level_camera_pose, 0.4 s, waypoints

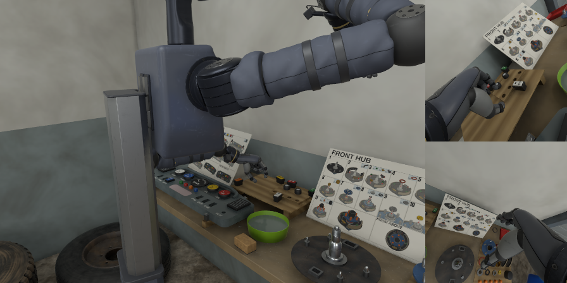R 387 54 861, 0 100 0, 91 0 41, 96, tips 15 -12 123, 21 106 124, 4 106 125, -13 107 122, -28 104 102. L 192 507 1215, 41 91 -1, -91 41 -5, 19, tips 14 -23 124, 15 -71 125, 7 -44 74, -10 -40 67, -21 -39 60. Base. Camera 1492, -1 27 96, 100 3 0
R597513465500600500591500541096t500500500i500500500m500500500r500500500l500500500 L548627554541591499409541495019t500500500i500500500m500500500r500500500l500500500 B500500500

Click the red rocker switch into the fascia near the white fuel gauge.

L556626553564577502423564500019
